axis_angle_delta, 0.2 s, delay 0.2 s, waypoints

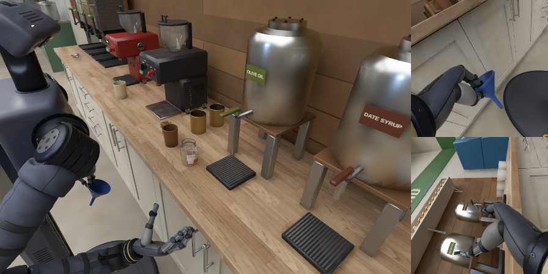R 234 -373 1012, 71 16 68, 27 -96 -6, 96, tips 15 -12 123, 21 105 125, 4 107 125, -13 107 122, -28 104 103. L 99 268 708, 6 -29 -95, -86 46 -20, 0, tips 14 -39 124, 22 -53 125, 6 -51 125, -10 -43 56, -22 -42 51. Camera 67 -764 1557, 49 67 -55, 81 -59 0

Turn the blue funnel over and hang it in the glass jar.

right position: -0.1 -0.1 3.6; rotation: 0.04 0.01 1.00 0.9; thumb: 0.0 0.0 0.0; index: 0.0 0.1 0.0; middle: 0.0 0.0 0.0; ring: 0.0 0.0 0.0; little: 0.0 0.1 -0.1
left position: 0.0 0.0 3.5; rotation: -0.20 0.64 -0.74 0.1; thumb: 0.6 -3.2 -1.6; index: -0.3 1.9 -0.9; middle: -0.1 1.7 -1.0; ring: 0.0 0.0 0.0; little: 0.1 0.1 0.1
